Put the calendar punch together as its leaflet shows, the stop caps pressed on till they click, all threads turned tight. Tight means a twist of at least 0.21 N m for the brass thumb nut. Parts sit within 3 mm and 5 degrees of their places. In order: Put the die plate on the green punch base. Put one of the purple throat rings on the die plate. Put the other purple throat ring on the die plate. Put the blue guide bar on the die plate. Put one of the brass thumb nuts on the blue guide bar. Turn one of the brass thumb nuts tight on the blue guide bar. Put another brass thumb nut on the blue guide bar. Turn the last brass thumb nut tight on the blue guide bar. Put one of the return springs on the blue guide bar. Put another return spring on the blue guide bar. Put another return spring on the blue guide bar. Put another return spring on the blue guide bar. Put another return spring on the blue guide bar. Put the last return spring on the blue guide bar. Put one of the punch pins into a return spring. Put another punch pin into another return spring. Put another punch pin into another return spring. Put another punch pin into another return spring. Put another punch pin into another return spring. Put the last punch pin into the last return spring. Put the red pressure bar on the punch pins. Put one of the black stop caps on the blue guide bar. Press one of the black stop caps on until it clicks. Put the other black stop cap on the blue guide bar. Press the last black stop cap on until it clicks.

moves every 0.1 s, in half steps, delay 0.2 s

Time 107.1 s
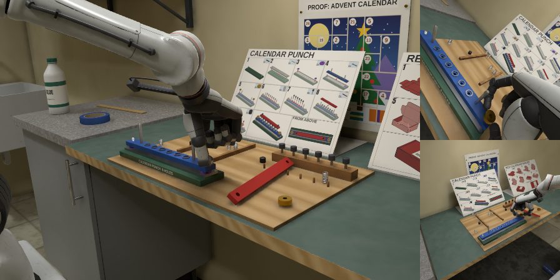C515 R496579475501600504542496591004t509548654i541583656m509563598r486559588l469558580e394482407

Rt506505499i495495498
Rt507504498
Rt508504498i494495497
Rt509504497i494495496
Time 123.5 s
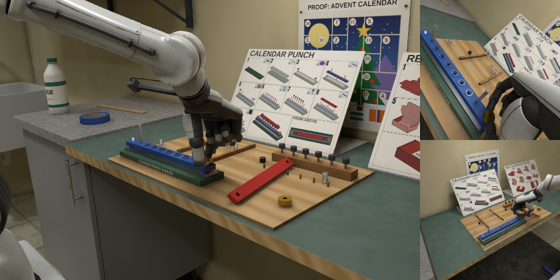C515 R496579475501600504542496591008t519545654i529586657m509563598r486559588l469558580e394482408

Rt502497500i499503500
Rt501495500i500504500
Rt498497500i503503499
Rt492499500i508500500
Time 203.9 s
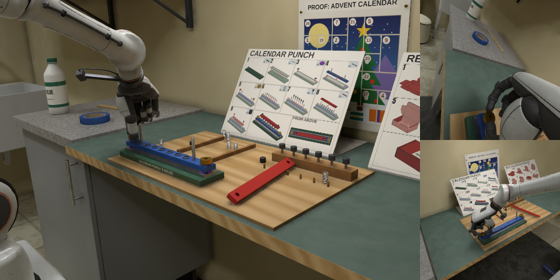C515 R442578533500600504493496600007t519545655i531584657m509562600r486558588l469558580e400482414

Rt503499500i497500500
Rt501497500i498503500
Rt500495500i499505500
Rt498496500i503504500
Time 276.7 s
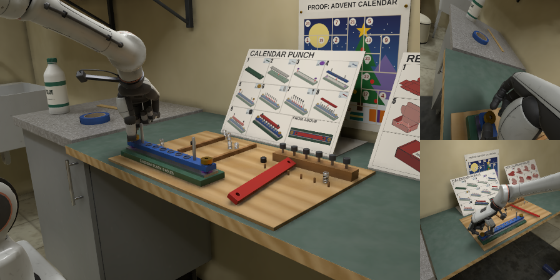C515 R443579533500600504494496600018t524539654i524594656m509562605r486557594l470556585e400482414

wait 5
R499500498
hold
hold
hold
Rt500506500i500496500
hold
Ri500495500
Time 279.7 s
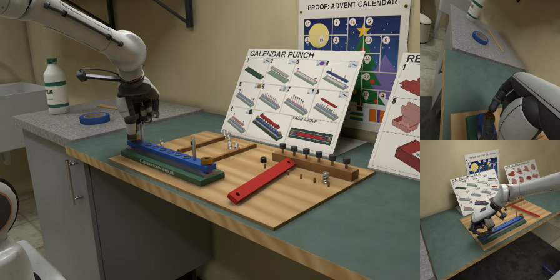C515 R443578533500600504493496600007t524546655i525587657m509562592r486558582l469558575e400482414

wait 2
Rt501503499i501496499
Rt500499500i500499500m500499501r500499500l500500501
Ri500501500
Rt500498500i500502500
Rt500497500i500503500
Rt500497500i499504500
Rm500500503r500499503l501499502
Rm500499508r500500505l501498505
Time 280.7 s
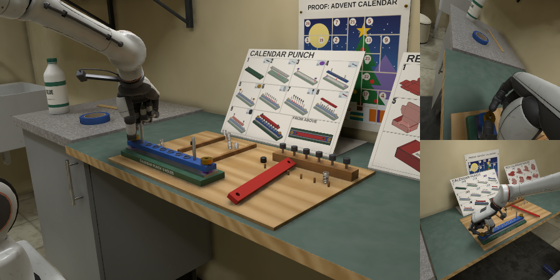C515 R443578533500600504493496600012t524543654i525590657m509563591r486558581l468559574e400482414

Ri500500499m500500509r500499505l500499505
Rm500500509r500499508l501498506
Rm500500506l501498505
Rm500500503r500500506l501498504
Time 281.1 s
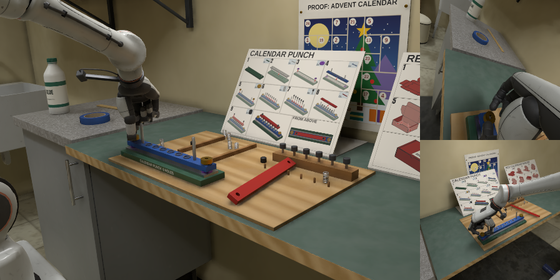C515 R443578533500600504493496600014t524542655i524592657m509562599r486558586l469557578e400482414

Rm500500503l500500503
hold
Rl501500501
R499498498500490500500
R499498498500474500500
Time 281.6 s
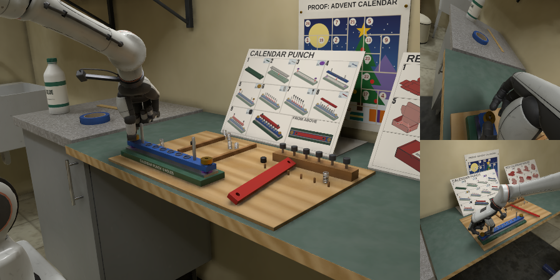C515 R443578533500600504493496600014t524542655i524592656m509562605r486557593l469556584e400482414

R502498499500464500500
R502500499499460498500
R500500500500460500500
R499498498500462500500
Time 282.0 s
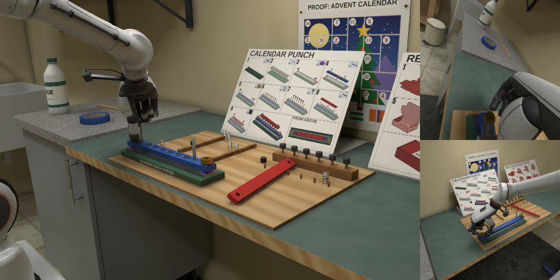C515 R443578533500600504477496597014t524542655i524592656m509562605r486557593l470555585e403482417

R501498497500464500500
R501498497500462500500
R502500499500462500500
R502500499500508500500
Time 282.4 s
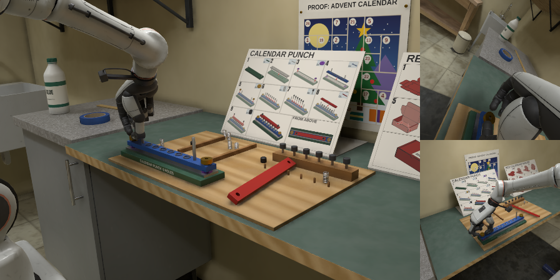C515 R442578533500600504447497584014t527542655i524592656m509562605r486557593l470555585e409484425

Rt494501500
Rt494501500
R502500499t495500500
hold
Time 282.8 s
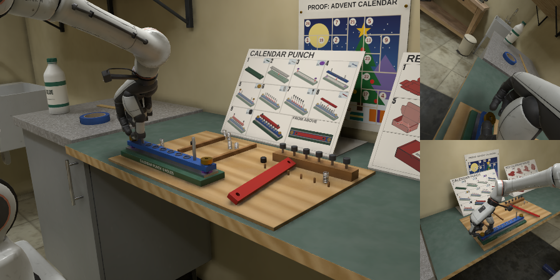C515 R442578533501600504447497585014t526542655i524592656m509562605r486557593l470555585e408484424

R502498499500502500500
R502498499501516502500
R502498499501530502500
R502498499501536502500
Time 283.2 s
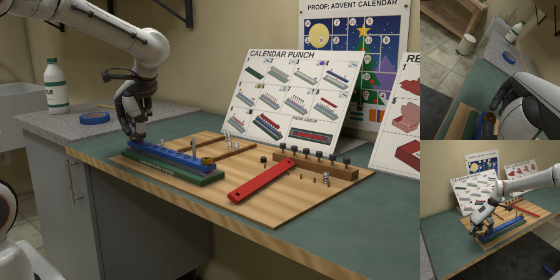C515 R442578533500600504448497585014t525542655i524592656m509562605r486557593l470555585e408484424

R501498497500538500500
R499498498500538500500t501500500
R497498499500532500500t503500500
R499498498500520500500
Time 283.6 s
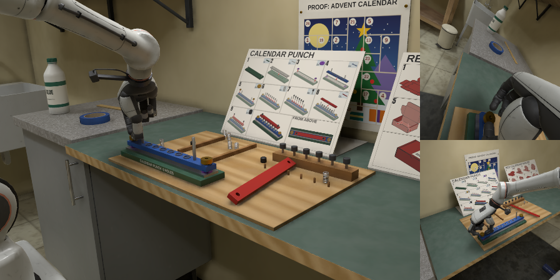C515 R443578533500600504472496596014t521542655i524592656m509562605r486557593l470555585e403482418

R499498498502506499500
hold
hold
Rt500503500i500497500
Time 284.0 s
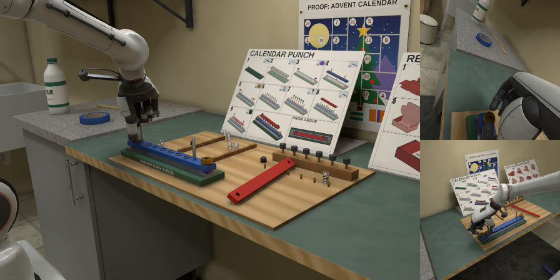C515 R442578533500600504488496599014t524542655i524592656m509562605r486557593l470555585e401482415

Rt500505500i500495500
hold
Rt500503500i501495500
R501498497t500497500i500495500
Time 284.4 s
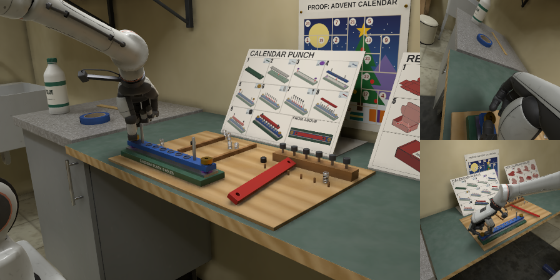C515 R442578533500600504487496599008t524545655i525588657m509562605r486557593l470555585e401482415

Ri500498500
Rt500500499i500498498m500500499l500500499
Rt501505498i501496497m500500496r499501496l500501497
Rt501507498i501494497m500499495r500500496l501500496
R499498498m500500495r500500496l501501496
Rt500506498i501492497m500500495r500500496l501501496
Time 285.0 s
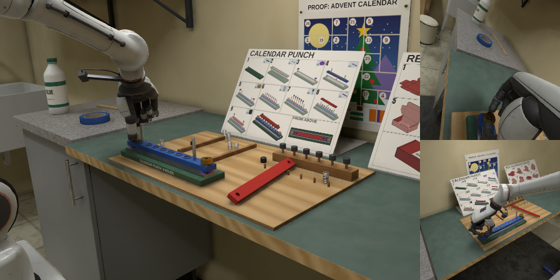C515 R442578533500600504487496599008t524545654i525587657m509562603r486558591l470556582e401482415

Rm500500496r500500496
Rt501506498m500500496r500501496l500501497
Rm500500496r500501496l500501497
Rm500500496r499501496l500501497
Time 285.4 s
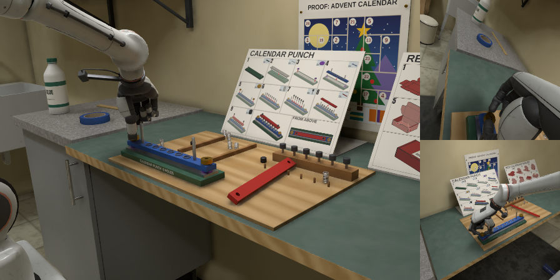C515 R442578533500600504487496599007t524545654i525586657m509562597r486557587l470557578e401482415

Rm500500496r499501496l500501497
hold
Rm500501497r500502498l500501498
hold
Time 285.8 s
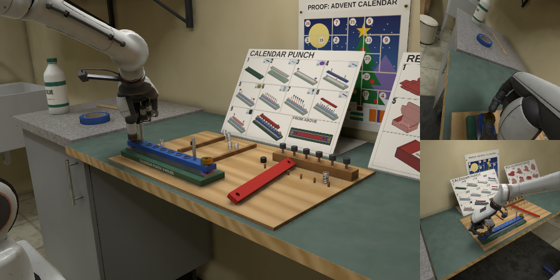C515 R442578533500600504487496599007t524545654i525586657m509562592r486558582l469558574e401482415

Rm500502498r500502499
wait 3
R499498498500502500500
hold
R501498497500502500500
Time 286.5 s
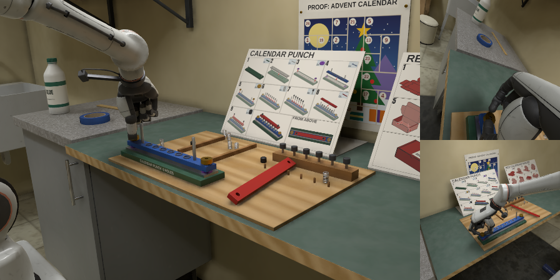C515 R442578533500600504488496599009t524545654i525586657m509564588r486560580l469559572e401482415

hold
hold
Rt501505498i501495497
Rt500501499i500498499
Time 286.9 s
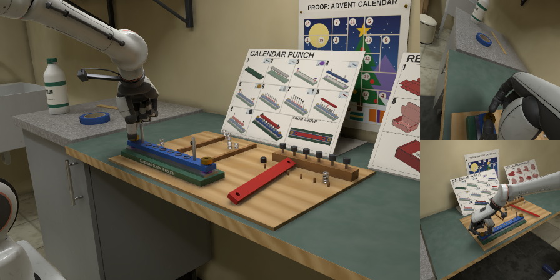C515 R442578533500600504489496599009t524545654i525587657m509564588r486560580l469559572e401482415

Rt500499500i500501500
Rt500498500i500502500
Rt500497500i500503500
R499498498t500496500i499505500m500499503r500499502l500499502
Rt500498500i499503500m500498509l501497504
Rm500497511r500498509l501497508
Rm500499510r500498506l500499505
Rm500500507l500499503
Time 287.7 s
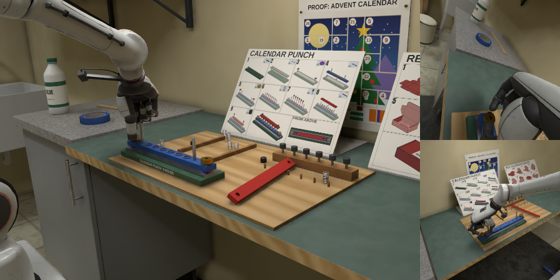C515 R442578533500600504489496599014t524541654i524591657m509562595r486559582l469557575e401482414

Rm500501505r500500503l501500502
Rr500500503l501500502
Rr500500503l501500502
Rr500500503l500500503
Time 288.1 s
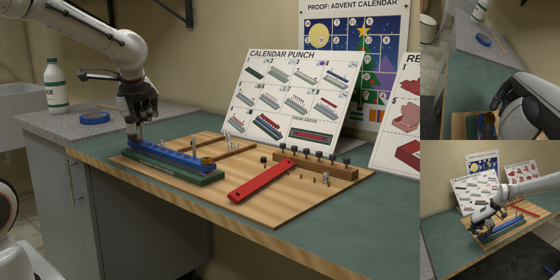C515 R442578533500600504489496599014t524542654i524591657m509562604r486558589l469556581e401482414

R499498498500496500500m499500501r500500503
R501500497500482500500
R501500497500468500500m500500501
R502500499500462500500
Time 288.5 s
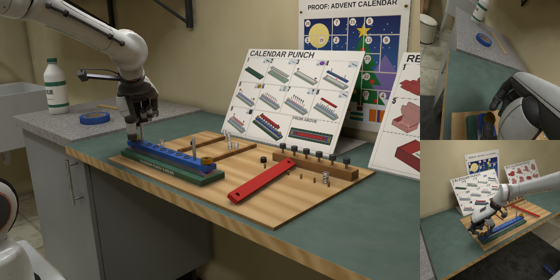C515 R442578533500600504486496599014t524542654i524591657m509562605r486558593l469556584e401482416

R502498499499460498500
R501500497499462498500
R501500497500462500500
R502498499500462500500
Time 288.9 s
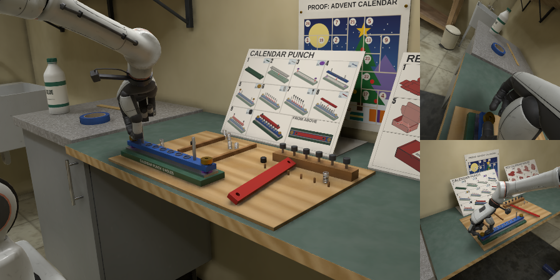C515 R442578533501600504461497592014t524542654i524592657m509562605r486558593l469556584e405483420

R504498499500462500500
R501500497500506500500t496501500
Rt494501500
R500498500t494501500
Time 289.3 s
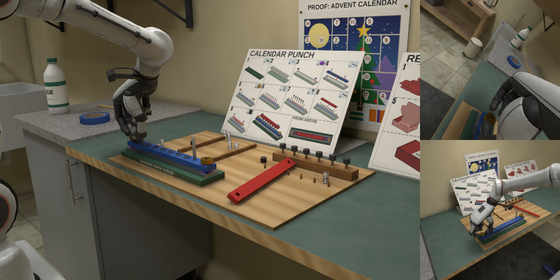C515 R442578533501600505437497578014t529541654i524592657m509562605r486558593l469556584e409484425

Rt496501500
hold
R502498499500502500500t496501500
R502498499501514502500t496501500
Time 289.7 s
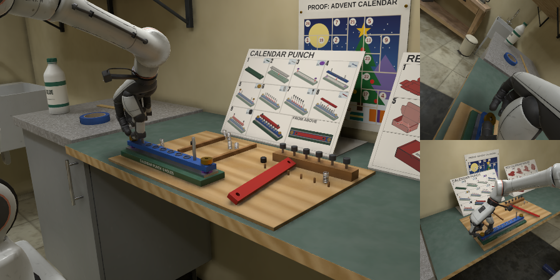C515 R442578533501600504445497584014t525541655i524592657m509562605r486558593l469556584e408484424

R503498501501528502500
R502498499501536502500t497501500
R501500497500538500500
R499498498500538500500t500501500
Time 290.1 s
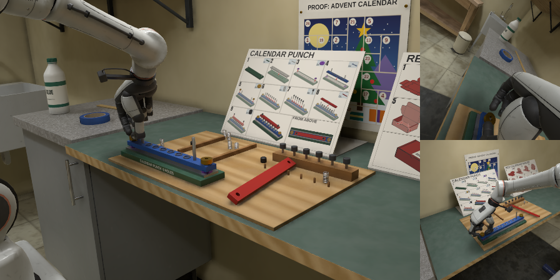C515 R442578533500600504458496591013t522542655i524592657m509562605r486558593l469556584e405483420

R497498499500534500500t502500500
R499498496500520500500t503499500
hold
hold
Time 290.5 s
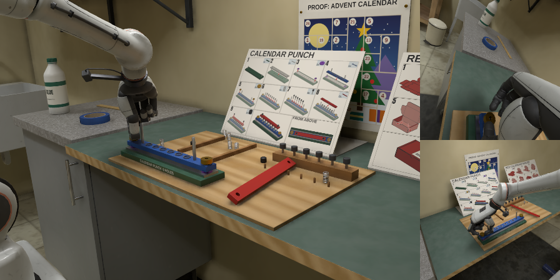C515 R442578533500600503484497599013t522543655i524592657m509562605r486558593l469556584e401482415

hold
Rt500505500i501494500
hold
Ri501494500
Rt500503500i500499500
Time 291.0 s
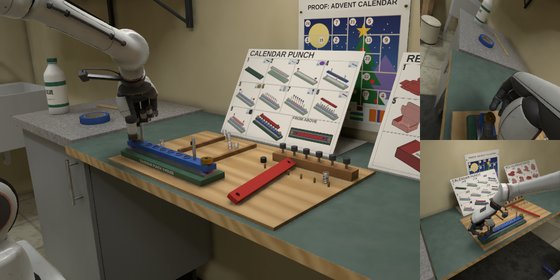C515 R442578533501600504485497599010t524544655i525589657m509562605r486558593l469556584e401482415

Rt500499499i500498498
Rt501501498i501495497m500500497r500500498l501500498
Rt501504497i501493496m500499495r500500496l501501496
Ri501492497
Rt500506498i501492497m500500495r500500496l501501496
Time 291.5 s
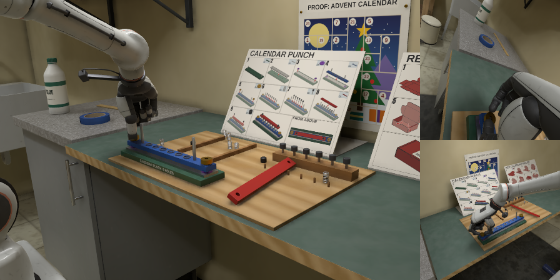C515 R442578533501600504485497599007t524546654i525587657m509562604r486558592l470556583e401482415

Rm500500495r499500496l501501497
R501498497t501506498r499500496l501501497
Rm500500496r500501496l500501497
Rm500500496r500501496l500501497
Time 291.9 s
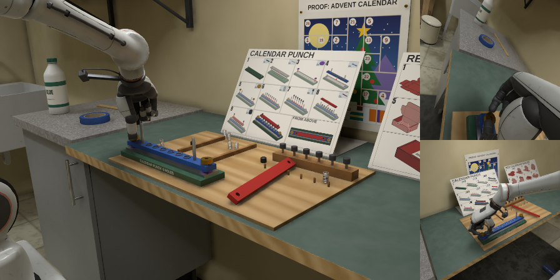C515 R442578533501600504485497599007t524546654i525586657m509561597r486558587l470558578e401482415

hold
R499498498m500501496r500501496l500501497
hold
hold
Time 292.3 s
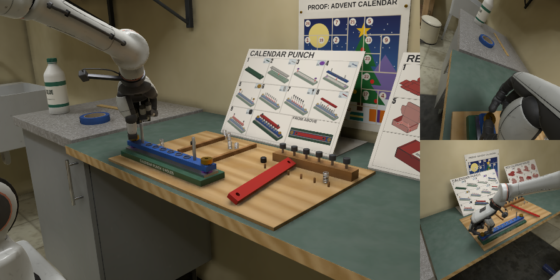C515 R442578533501600504485497599007t524545654i525586657m509561593r486558583l469559575e401482415

Rm500502498r499502499l500500499
R501498497500502500500
R501498497500504500500
hold
hold
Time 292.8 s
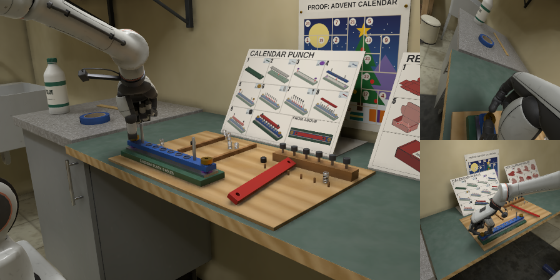C515 R442578533501600503486497599009t524545655i525586657m509564589r486561580l469559572e401482415

Rt501505498i501494497
Rt500502499i500498499
Rt500499500i500501500
Rt500498500
Rt500497500i500502500
Rt500496500i499505500m500499503r500499502l500499502
Rt500498500m500498509l501498505
Rm500497511r500497509l502496506
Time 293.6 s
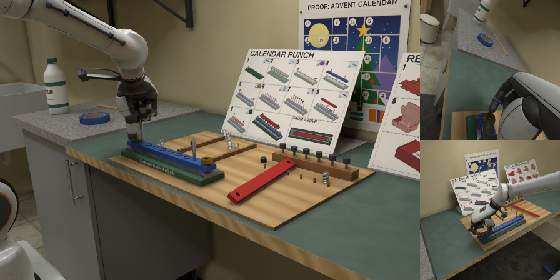C515 R442578533501600503486497599011t524544655i525587657m509564589r486561580l469559572e401482415

Rm500499510r500498506l501499505
Rm500500507l500500505
Rm500501505r500500503l500500504
hold
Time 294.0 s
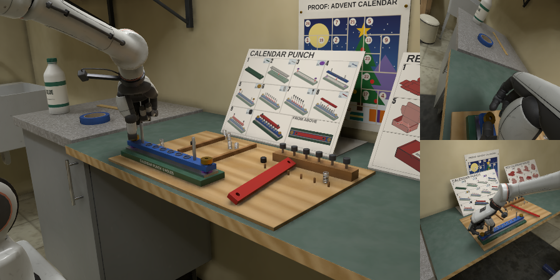C515 R442578533501600503486497599014t524541655i524592657m509561601r486558587l469556579e401482415

Ri500499499r500500503l501500502
Rr500500503l501500502
Rr500500503
R499498498500496500500r500500503l501499501
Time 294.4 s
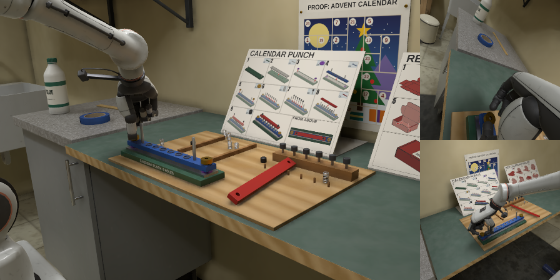C515 R442578533501600503486497599014t524542655i524592657m509562605r486557590l469556583e401482415

R499498498500482500500
R501500497500468500500
R502500499500462500500
R502500499499462498500
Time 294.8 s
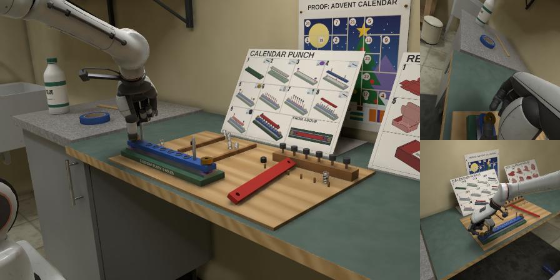C515 R442578533501600503477497597014t524542655i524591656m509562605r486557594l470555584e403482417

R502498499499462498500
R502498499500462500500
R504498499500462500500
R506498498500460500500t498501500
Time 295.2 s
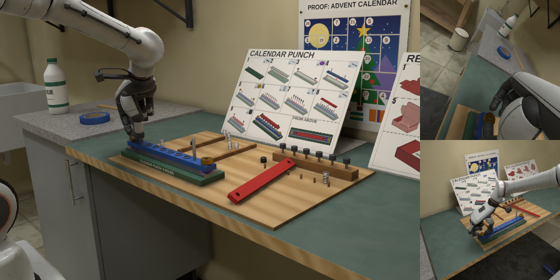C515 R442578533502600504450497586014t525541655i524591656m509562605r486557594l470555584e408484424

R500500500500514500500
Rt494501500
Rt494501500
Rt496501500
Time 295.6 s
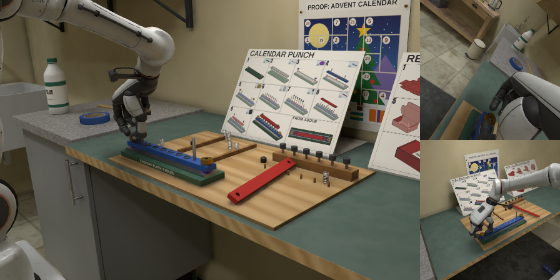C515 R442578533502600504442498582014t528542655i524591656m509562605r486557594l470555584e408484425

hold
R504498499501508502500
R504498499501524502500
R502498499501534502500
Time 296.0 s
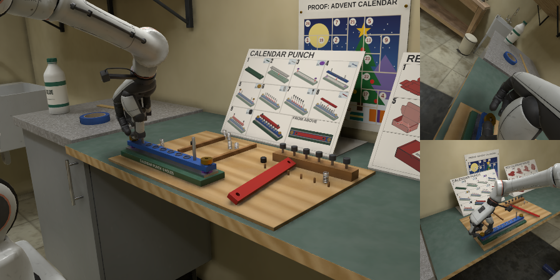C515 R442578533502600504447497585013t524542655i524591656m509562605r486557594l470555584e407484423

R500498500501536502500
R499498498500538500500t500499500
R499498498500538500500t502499500
R499496498502528499500t503499500
